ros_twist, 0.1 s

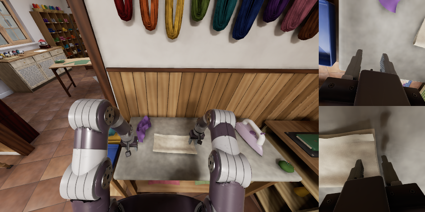R 508 -256 885, -1 8 -100, 0 -100 -8, 43. L 411 186 960, 9 0 -100, 1 -100 0, 43. Base. Camera 40 10 1626, 78 0 -63, 0 -100 1

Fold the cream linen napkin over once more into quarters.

right_twist: {linear: {x: 0.001, y: 0.000, z: -0.030}, angular: {x: 0.00, y: 0.00, z: 0.00}}
right_gripper: {position: 0.043}
left_twist: {linear: {x: 0.000, y: 0.000, z: 0.000}, angular: {x: 0.00, y: 0.00, z: 0.00}}
left_gripper: {position: 0.043}
cmd_vel: {linear: {x: 0.000, y: 0.000}, angular: {z: 0.00}}
